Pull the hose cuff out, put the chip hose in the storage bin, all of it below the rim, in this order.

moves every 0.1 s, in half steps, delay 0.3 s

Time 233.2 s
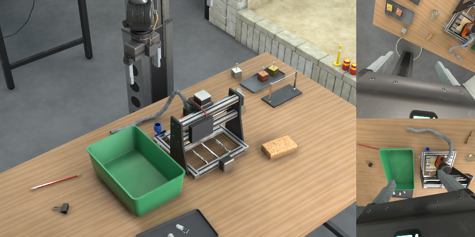C539 R468756618500600500567500575110e418661644 L534745719500600500434500425110e578644753

hold
B498500504
B493500515
B487500531
R502496504 L500498506 B481499545
B476499557
R502496506 B473498564
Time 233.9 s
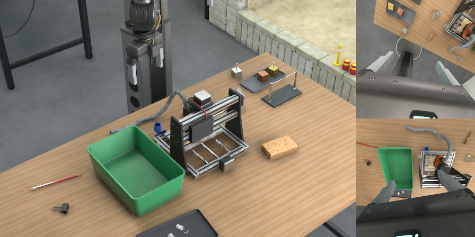C539 R471756618500600500564500577110e419661643 L534745721500600500436500423110e577644755

B471498569
R500500500 B470498571
B470498569
L498500500 B472498564
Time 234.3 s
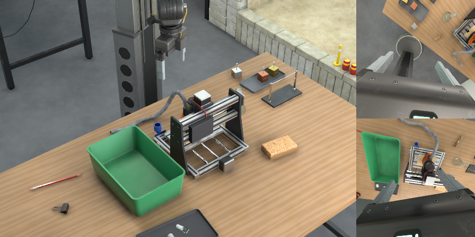C539 R492756625500600500549500587110e435660641 L536745739500600500451500413110e572644777

B476499555
B481499543
R500502498 B487499530
B494500516
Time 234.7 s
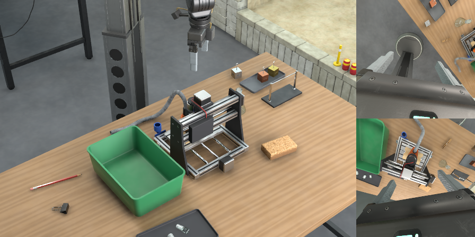C539 R514756638500600500531500595110e456660641 L533745757500600500469500405110e561644803

R500502494 L502502494
R500502496
hold
hold
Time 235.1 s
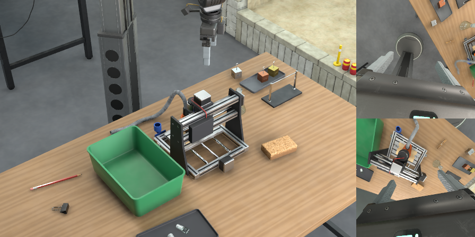C539 R521756644500600500523500597110e465660642 L531745764500600500477500403110e554644814

hold
hold
hold
hold
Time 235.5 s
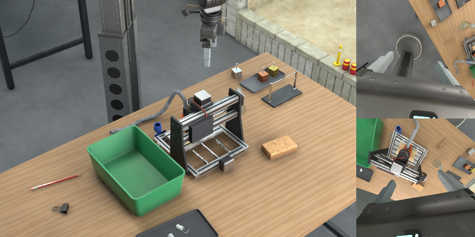C539 R521756643500600500523500597110e464661642 L531745764500600500477500403110e554644814

R492506502500490498500
R482512507498476496493
R469518514496462494500
R461524516494448492487
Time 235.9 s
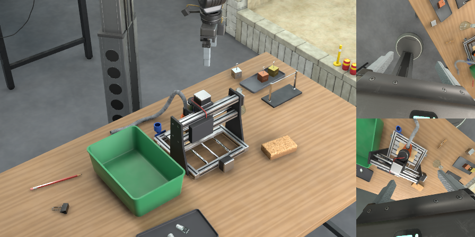C539 R521756643500600500522500597110e464661642 L531745764500600500477500403110e554644814

R457532516494438492500
R455536516490434493494
R459536514488432493500
R463536514486430493494
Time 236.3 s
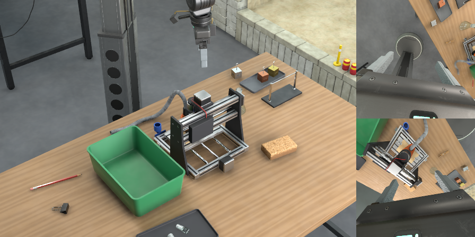C539 R514761646505600497490503599097e456665640 L531745764500600500477500403110e554644814

R465538512482430495500
R467538512480432497494
R470538507480432501500
R476538505478432501494
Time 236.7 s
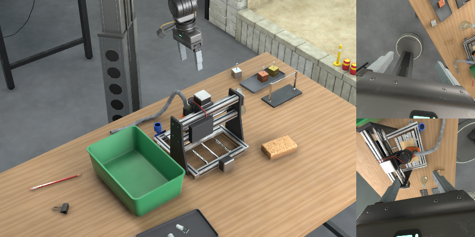C539 R504770649515599491437516576085e441675638 L531745764500600500477500403110e554644814

R480540503476434503500
R482540501474434505494
R486540499472434507500
R490540497472436509494
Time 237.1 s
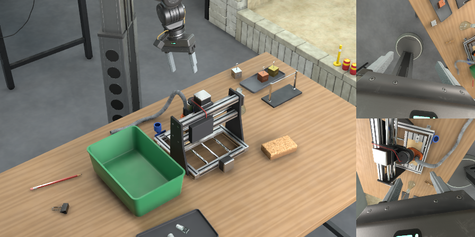C539 R499777650519597485411524539073e439677639 L531745764500600500477500403110e554644814

R492542494473438511500
R496542492471438513496
R498538492471442513500
R502534494475450513500
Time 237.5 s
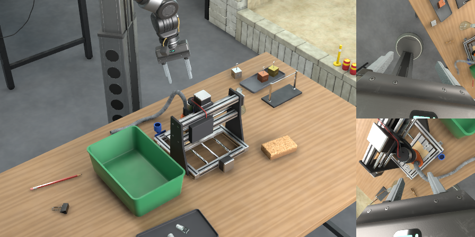C539 R496786650523594476403520487061e439683637 L531745764500600500477500403110e554644814

R500526496481464511500
R500516496488476507500
R500506498494488504500
R502500500498496502497
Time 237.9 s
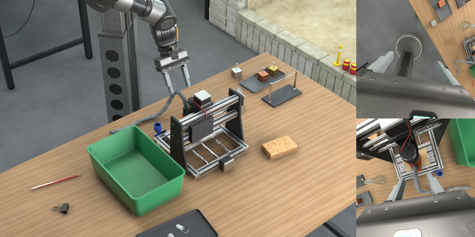C539 R496795648525591468415504447057e440692635 L531745764500600500477500403110e554644814

R500500502500500500497
R500500500500502500497
hold
hold
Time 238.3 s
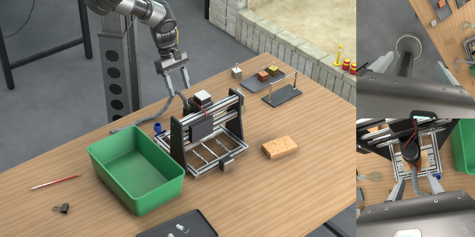C539 R496796648525591466420500440057e441694635 L531745764500600500477500403110e554644814

hold
R504510498
R508522492500500500493
R511538485
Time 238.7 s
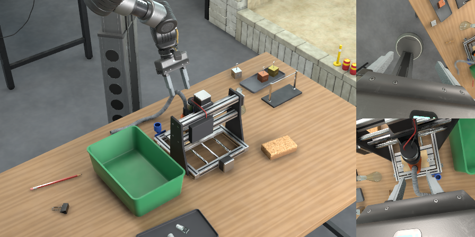C539 R496796648525591466419500441054e441695635 L531745764500600500477500403110e554644814

R515548483500500498496
R513546483
R511540485500500500497
R509534490500500500500
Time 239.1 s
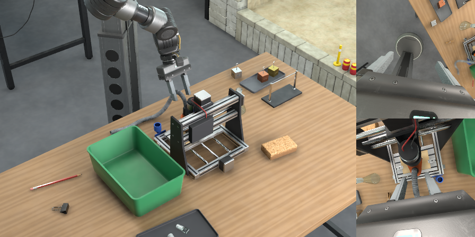C539 R498802645525591466419500441043e442698635 L531745764500600500477500403110e554644814

R508526492
R508522492
R508518492
R504510496
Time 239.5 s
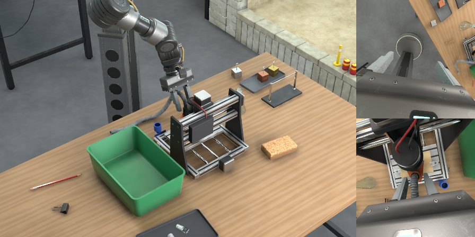C539 R500811642525591466419500441040e443705634 L531745764500600500477500403110e554644814

R500504500500500500497
R500500500500500500497
R500498500500500500460
hold
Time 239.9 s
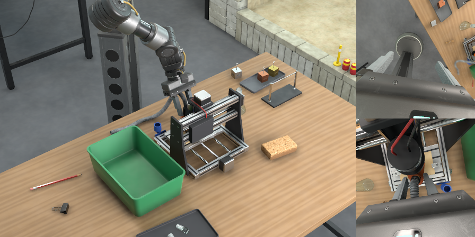C539 R501814641525591466419500441040e443709634 L531745764500600500477500403110e554644814

hold
hold
hold
hold
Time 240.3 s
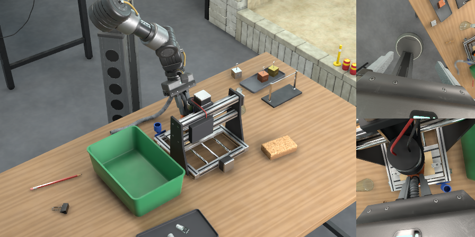C539 R502814641525591466419500441021e443708634 L531745764500600500477500403110e554644814

R500490502
R500480500
R500472502
R498464502
R496464506
R493468512
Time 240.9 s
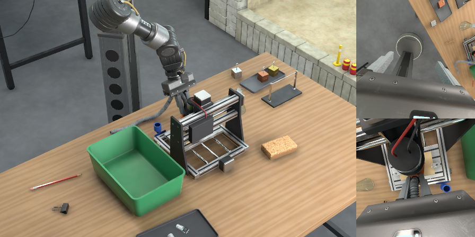C539 R502813641525591467419501441021e443708634 L531745763500600500477500403110e554644814

R485458519
R475444523500500500500
R465432518
R456424508500498500500
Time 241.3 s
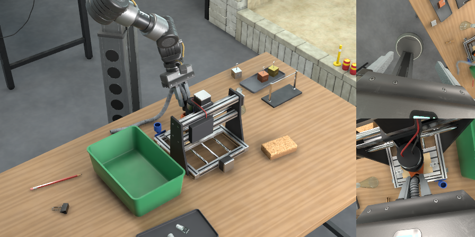C539 R500805643525591466419500441021e442703634 L531745764500600500477500403110e554644814

R448418495500496500500
R441414483500494500500
R437414475500494500500e427374570
R438412469500494500500e420390582
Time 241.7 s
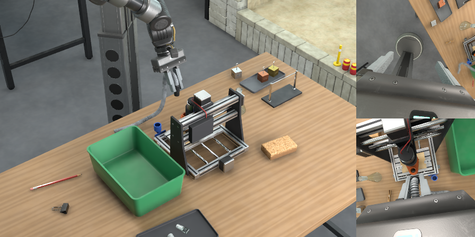C539 R492790645526590466420500440021e439686636 L531745764500600500477500403110e554644814

R442412467502492500500
R448412461502492500500
R454414454500494500500
R459414446500494500500
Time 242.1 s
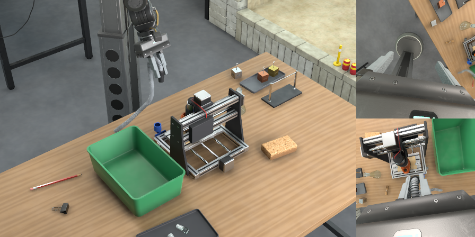C539 R479771640527590467423500437021e425660651 L531745764500600500477500403110e554644814

R465414440500492500500
R469416435500492500500
R475422433500492502500
R481434433500492502500e497488516
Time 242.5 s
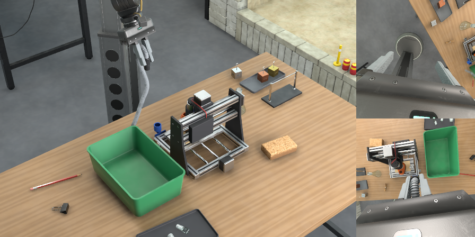C539 R469752629529590469426501433021e413644670 L531745764500600500477500403110e554644814

R493450436500494500500e492510494
R505470440500496500500
R515488439498494500500
R523498439498494500500
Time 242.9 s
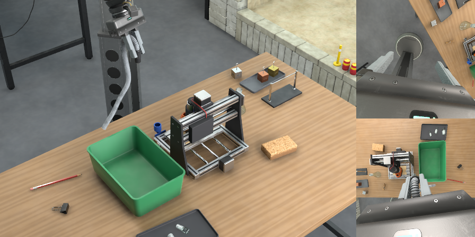C539 R464736615530591471430500428021e411638678 L531745764500600500477500403110e554644814

R529502436498494500500
R529504438500494500500
R526506451
R516504465498498500500
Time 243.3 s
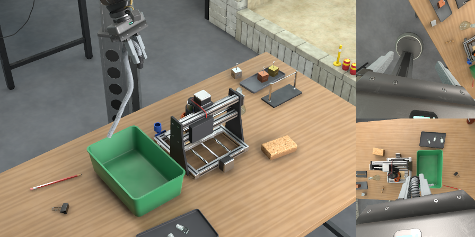C539 R467734601532591472434500425021e414641671 L531745764500600500477500403110e554644814

R507500484498498500500
R502498498
R500498502
hold
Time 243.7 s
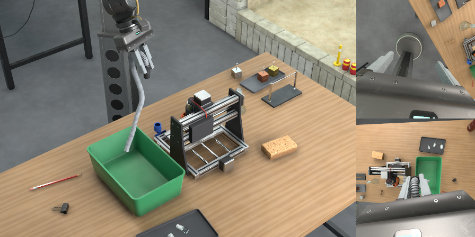C539 R472735591533591473436500423021e420645663 L531745763500600500477500403110e554644814

hold
hold
hold
hold
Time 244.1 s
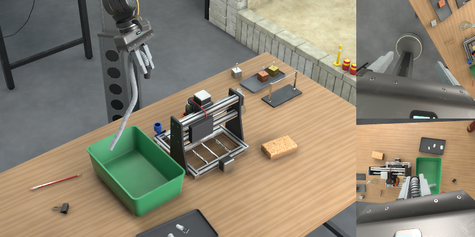C539 R472735591533590473436500423021e421645663 L531745764500600500477500403110e554644814

hold
hold
hold
hold
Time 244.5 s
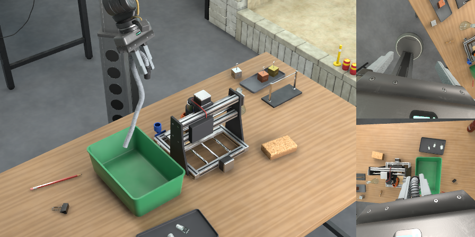C539 R472735591533591473436500423021e421645663 L531745764500600500477500403110e554644814

hold
hold
hold
hold
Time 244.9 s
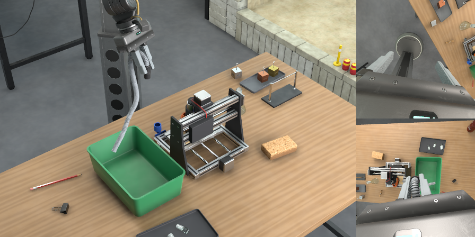C539 R472735591533591473436500423021e421645663 L531745764500600500477500403110e554644814

hold
hold
hold
hold
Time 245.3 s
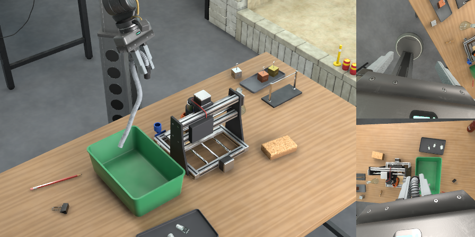C539 R472735591533591473436500423021e421645663 L531745764500600500477500403110e554644814

hold
hold
hold
hold
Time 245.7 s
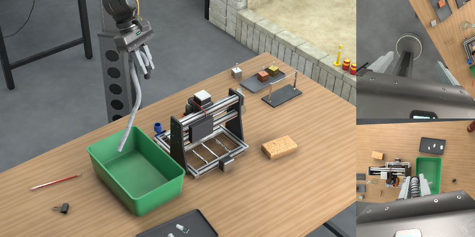C539 R472735591533591473436500423021e421645663 L531745764500600500477500403110e554644814

hold
hold
hold
hold
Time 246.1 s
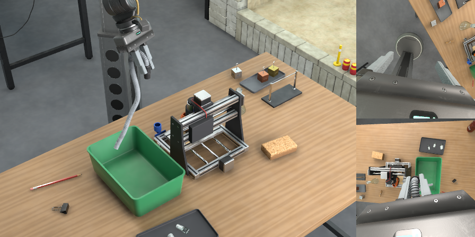C539 R472735591533591473436500423021e421645663 L531745764500600500477500403110e554644814

hold
hold
hold
hold
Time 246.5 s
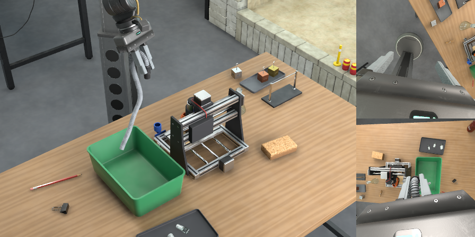C539 R472735591533591473436500423021e421645663 L531745764500600500477500403110e554644814

hold
hold
hold
hold
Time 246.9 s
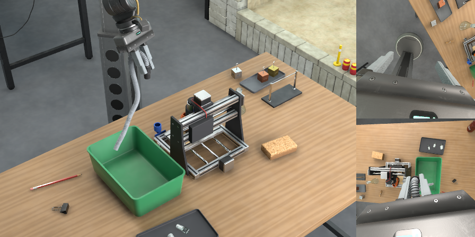C539 R472735591533591473436500423021e421645663 L531745764500600500477500403110e554644814

hold
R500516500
R500536500
R502560500
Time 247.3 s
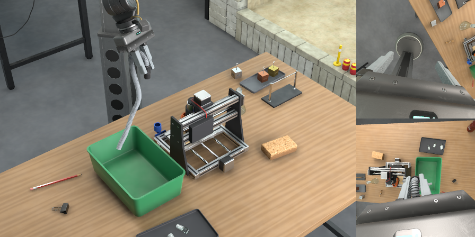C539 R472735591533591473436500423021e421645663 L531745764500600500477500403110e554644814

R502578498
R498588498500502500500
R496590498498504502500
R488588501496506504500
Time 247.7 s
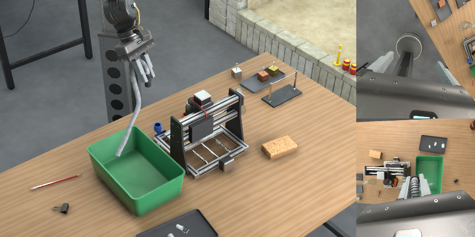C539 R472744591533591473436500423021e421649659 L531745764500600500477500403110e554644814

R480584503494508508500
R466582506491510512500
R458580504487514515500
R452580504487516517500
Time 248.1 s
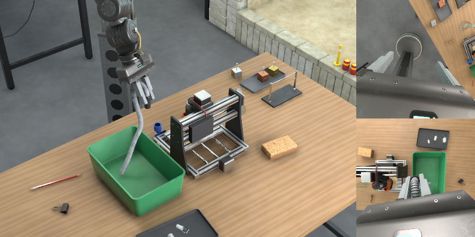C539 R471764591530591471434498425021e421660652 L531745764500600500477500403110e554644814

R452578504487516517500
R452578504487516517500
R456578502487516517500
R467574488489516517500
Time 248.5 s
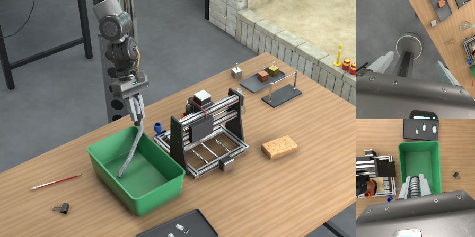C539 R462782592516590460427484433021e423668647 L531745764500600500477500403110e554644814

R483570473491516512500
R498566454495518510500
R509562441497518510500
R515560437496518508500
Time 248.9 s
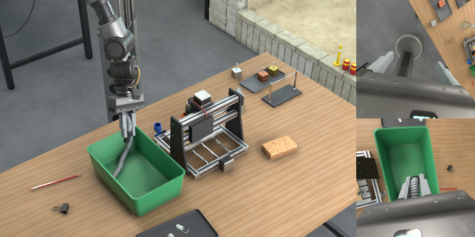C539 R453800589499587451422469445021e430683640 L531745764500600500477500403110e554644814

R517558435494518508500
R519558437494516508500
R515554443496514506500
R512544457496510504500
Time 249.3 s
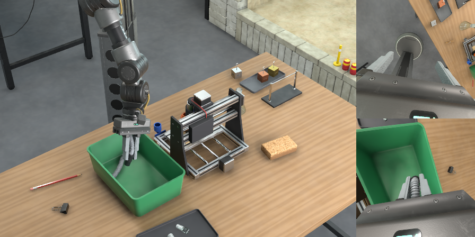C539 R455813577488586450418463456021e437697636 L531745764500600500477500403110e554644814

R510536467498506504500
R509534474
R507534476498502502500
R505532478
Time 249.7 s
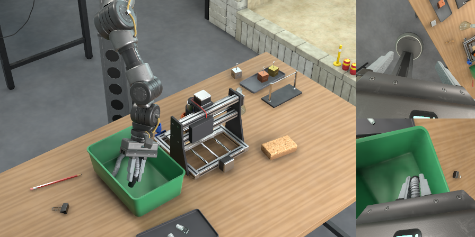C539 R458825566479584450417458464021e449720635 L531745764500600500477500403110e554644814

R505526482
R503514490
hold
hold
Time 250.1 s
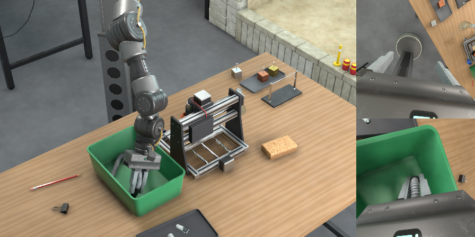C539 R459831561478583449417457465021e455729637 L531745764500600500477500403110e554644814

hold
hold
R500500500500500502514
hold
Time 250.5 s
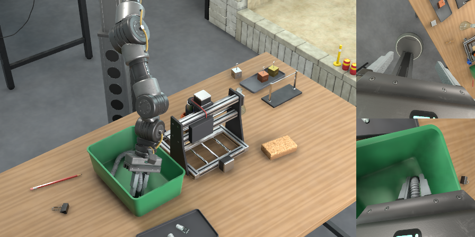C539 R459832560478583449417457465021e457732638 L531745764500600500477500403110e554644814

hold
hold
R498498502500500498500
R496490506502500494500
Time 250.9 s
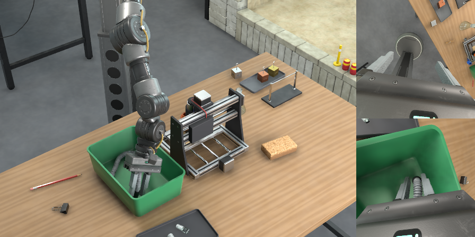C539 R459833560477583449417456465035e457732638 L531745764500600500477500403110e554644814

R493480512503500490500
R489472519505498484500
R485466525509498482500
R485458523509500482500
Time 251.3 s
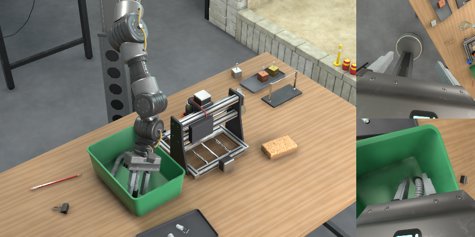C539 R459831561480584450416459465035e455730637 L531745764500600500477500403110e554644814

R489450519507500482500
R495432512507500486500
R498412508505500490503
R495402512503500488500
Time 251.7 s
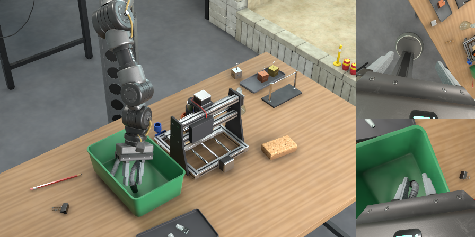C539 R456823566491588454412472463035e445716635 L531745764500600500477500403110e554644814

R487402523503500488520e455400518
R474408539501500486500
R461418554499498484519
R453424564497498484500
